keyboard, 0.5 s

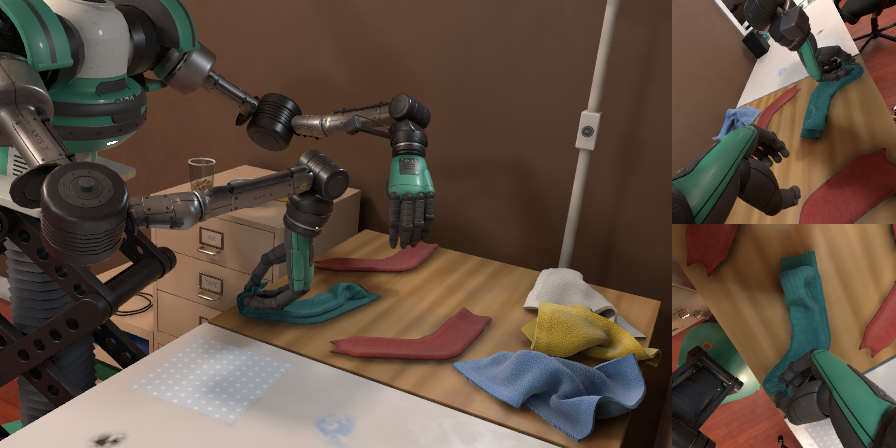R -98 457 983, -81 58 10, 57 82 -7, 0, tips 16 43 122, 22 57 124, 4 55 124, -13 52 122, -28 54 109. L 131 408 1139, 1 100 0, 1 0 100, 42, tips 15 -18 124, 21 -75 125, 4 -75 126, -13 -76 122, -27 -78 109. Base. Camera 670, 2 33 94, 100 -7 0

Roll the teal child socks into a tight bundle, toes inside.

R> d1 f1 l1
